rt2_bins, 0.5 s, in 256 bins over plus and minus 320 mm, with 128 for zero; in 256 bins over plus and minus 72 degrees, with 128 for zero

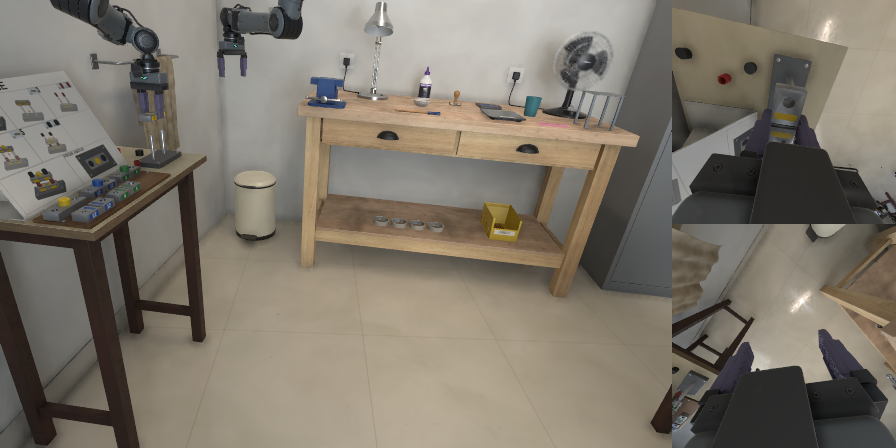R 503 -282 1008, 0 0 -100, 0 -100 0, 94. L 241 188 931, 0 0 -100, -80 -60 0, 36. Base. Camera -1058 768 1210, 60 -68 -42, -73 -68 7

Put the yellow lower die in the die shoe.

0 128 128 128 128 128 128 0 127 127 116 128 128 128 254 128 128 128
